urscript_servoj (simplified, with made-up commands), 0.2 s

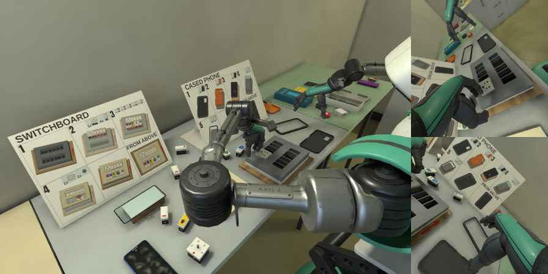R joints 129 82 -114 129 74 -58 35, 481 -245 132, 0 0 -100, 96 29 0, 96, tips 15 -12 123, 21 106 124, 4 106 125, -13 107 122, -28 104 102. L joints 94 52 -84 111 96 -61 -21, 476 83 87, -2 8 -100, -24 97 9, 40, tips 16 -21 124, 24 -75 125, 6 -77 125, -10 -40 64, -21 -40 58. Torso joints 178. Camera 16 612 633, 67 -47 -58, -59 -81 -2
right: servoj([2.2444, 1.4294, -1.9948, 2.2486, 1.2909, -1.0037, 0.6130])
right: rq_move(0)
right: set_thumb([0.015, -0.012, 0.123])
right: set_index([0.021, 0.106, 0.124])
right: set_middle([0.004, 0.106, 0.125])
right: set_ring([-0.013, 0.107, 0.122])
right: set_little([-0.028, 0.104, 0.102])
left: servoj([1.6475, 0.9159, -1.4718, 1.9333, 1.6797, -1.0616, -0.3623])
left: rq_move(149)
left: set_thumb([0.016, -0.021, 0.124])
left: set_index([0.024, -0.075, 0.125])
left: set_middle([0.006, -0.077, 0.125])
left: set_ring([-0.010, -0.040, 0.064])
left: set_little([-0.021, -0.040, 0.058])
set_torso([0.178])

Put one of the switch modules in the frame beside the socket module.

right: servoj([2.2331, 1.4701, -2.0074, 2.2651, 1.3077, -0.9765, 0.5323])
left: servoj([1.6657, 1.0311, -1.4831, 1.9253, 1.5999, -1.0101, -0.2269])
left: rq_move(167)
left: set_thumb([0.015, -0.015, 0.125])
left: set_index([0.024, -0.078, 0.126])
left: set_middle([0.006, -0.079, 0.126])
left: set_ring([-0.010, -0.040, 0.066])
left: set_little([-0.021, -0.040, 0.059])
